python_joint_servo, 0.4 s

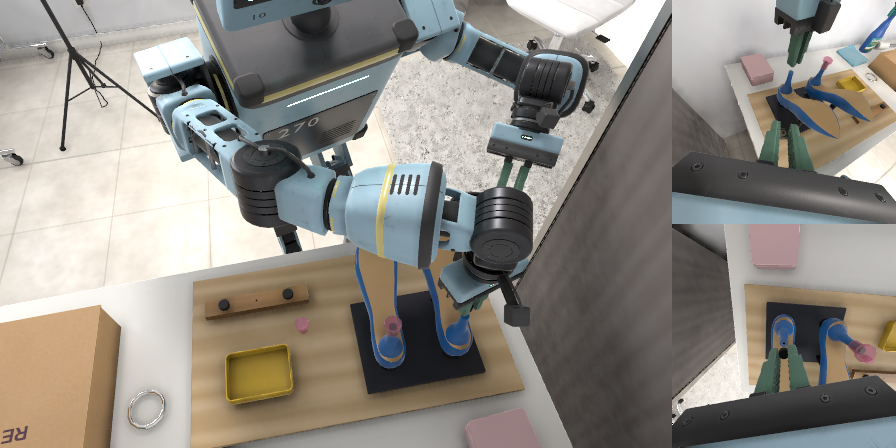R joints 129 -4 -97 45 -76 94 -131, 609 12 208, 0 -1 -100, -1 -100 1, 12. L joints 72 50 -26 129 76 -76 7, 488 170 236, 49 -61 -62, -79 -62 -1, 12. Torso joints 409. Base. Camera 818 -291 878, -54 23 -81, 46 89 -5
right.servo_j([2.254, -0.073, -1.692, 0.785, -1.321, 1.636, -2.283])
right.gripper.move(0.012)
left.servo_j([1.260, 0.881, -0.454, 2.253, 1.324, -1.322, 0.129])
left.gripper.move(0.012)
torso.move(0.409)
base.move(0.000, 0.000, 0.000)

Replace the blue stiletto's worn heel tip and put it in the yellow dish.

right.servo_j([2.248, -0.070, -1.694, 0.790, -1.324, 1.629, -2.281])
right.gripper.move(0.000)
left.gripper.move(0.000)
